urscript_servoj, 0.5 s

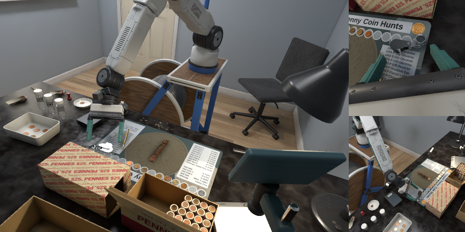R joints 108 51 94 93 30 53, 100 -786 27, 31 -66 -69, -91 -42 0, 96. Camera 514 -1257 538, -27 79 -55, 92 38 10
servoj([1.8924, 0.8900, 1.6354, 1.6296, 0.5213, 0.9252])
rq_move(33)

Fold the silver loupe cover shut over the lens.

servoj([1.8710, 0.9501, 1.5183, 1.5362, 0.5246, 1.0309])
rq_move(63)
